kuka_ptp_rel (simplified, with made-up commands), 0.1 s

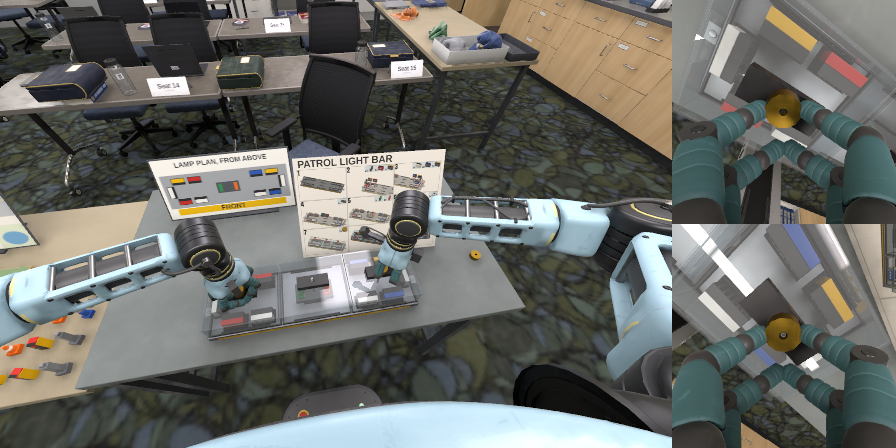R joints 70 54 -95 116 70 -77 102, 392 -187 963, 0 0 -100, 80 -60 0, 22, tips 18 -19 131, 19 19 131, -19 4 126, -19 -6 127. L joints 64 54 -89 118 -113 80 10, 382 177 963, 0 0 -100, 55 -83 0, 22, tips 19 18 131, 19 -20 131, -19 -6 127, -19 6 127. Torso joints 839. Base. Camera 127 -11 1531, 60 -9 -79, -15 -99 0

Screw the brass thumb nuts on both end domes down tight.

R: GRIP(6.5)
L: PTP_REL {A1 0.73, A2 0.61, A3 -0.81, A4 0.09, A5 0.34, A6 -0.48, A7 -12.54}
L: GRIP(7.3)
